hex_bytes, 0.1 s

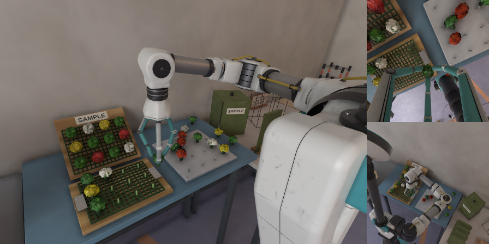R -58 416 541, 1 100 -1, 93 -1 -36, 30, tips 0 -22 199, 18 9 199, -19 11 199. Base. Camera 1345, 3 47 88, 100 -6 0

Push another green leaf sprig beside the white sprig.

72C72C7FF7FA7FF7CFE9980080080080E80C8067F27FE800800800800
